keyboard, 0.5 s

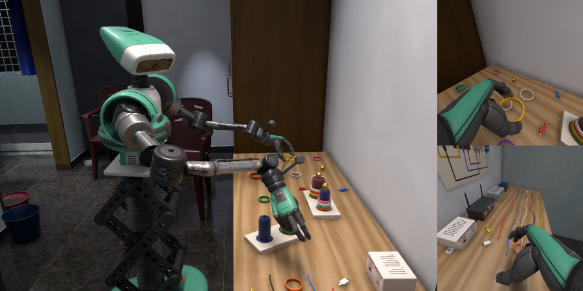R 235 599 927, 49 87 -6, -12 0 -99, 79, tips 15 0 125, 24 94 126, 6 94 125, -10 40 66, -21 39 60. L 302 605 1548, 48 82 -32, -63 7 -78, 59, tips 16 -11 125, 24 -82 125, 6 -87 126, -10 -41 61, -22 -40 55. Base. Camera 742, -1 33 94, 100 4 0

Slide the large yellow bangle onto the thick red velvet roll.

L> a30 r20 s109 e8 x17 thumb 0 1 0 middle -1 2 -1 ring 0 -1 -2 little 0 -1 -2
